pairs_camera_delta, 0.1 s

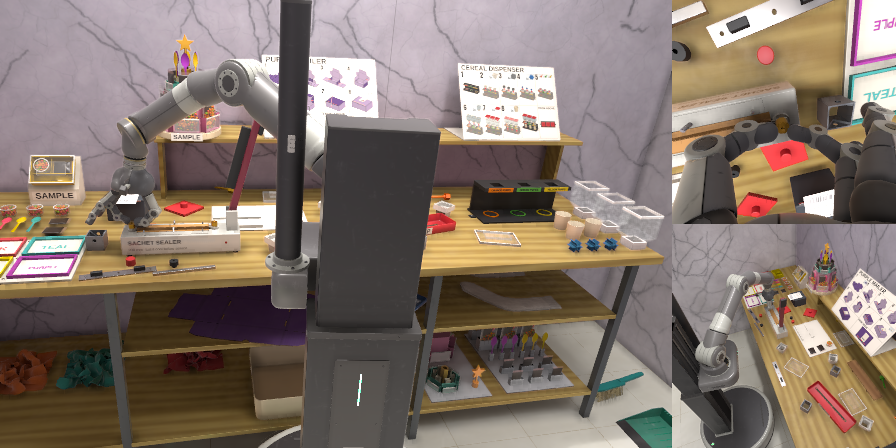R -597 -2 1538, -20 90 39, -98 -19 -7, 11, tips 0 -20 158, 30 106 171, 0 14 160, -30 107 171. Base. Camera 739, 7 -91 -40

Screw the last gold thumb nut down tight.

position x=-1 y=+0 z=-1 rotation rx=-1.0 ry=+14.2 rz=+6.2 grip=-11 thumb thumb_x=+0 thumb_y=+10 thumb_z=-5 index index_x=+0 index_y=-8 index_z=+5 middle middle_x=+0 middle_y=-14 middle_z=-8 ring ring_x=+0 ring_y=-4 ring_z=+2
